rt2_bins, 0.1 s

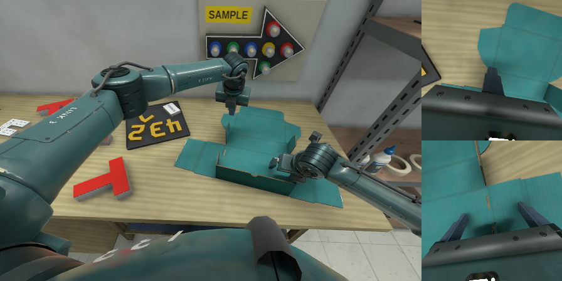R 500 -147 18, 49 -1 -87, -2 -100 0, 110. L 655 84 102, 30 0 -95, -2 -100 -1, 0. Base. Head 15 46. Camera 104 21 508, 67 18 -72, 26 -97 0

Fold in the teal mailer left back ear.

0 128 128 128 128 128 128 0 128 128 128 128 128 128 255 128 128 128 128 128
